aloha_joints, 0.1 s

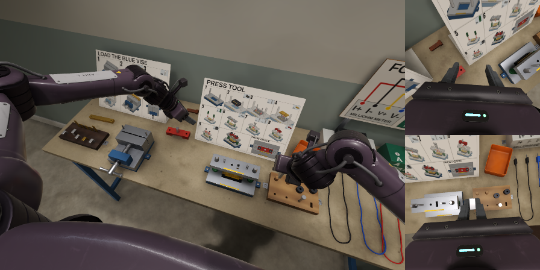R joints 46 42 -57 116 -84 -55 -36, 486 -141 1068, 50 0 -86, 0 -100 0, 13. L joints 84 56 -107 85 -36 4 -99, 616 252 1042, 41 -35 -84, -64 -77 1, 63. Torso joints 915. Base. Camera 128 26 1618, 57 19 -80, 32 -95 0
[1.466, 0.972, -1.863, 1.489, -0.625, 0.074, -1.735, 0.57, 0.796, 0.739, -0.999, 2.016, -1.468, -0.958, -0.630, 0.12, 0.915, 0.000, 0.000, 0.000]

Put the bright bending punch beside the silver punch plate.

[1.468, 0.975, -1.862, 1.493, -0.627, 0.074, -1.735, 0.57, 1.081, 0.651, -1.297, 1.978, -1.480, -0.865, -0.397, 0.00, 0.914, 0.000, 0.000, 0.000]
